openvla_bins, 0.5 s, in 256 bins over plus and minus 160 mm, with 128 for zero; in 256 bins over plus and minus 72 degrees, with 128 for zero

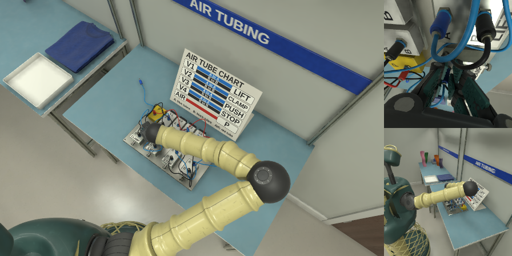R -218 15 1228, -33 -3 94, -78 56 -26, 12. Base. Camera 1191, 0 -43 -90

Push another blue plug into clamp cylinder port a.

127 125 122 128 128 128 51 128 128 128
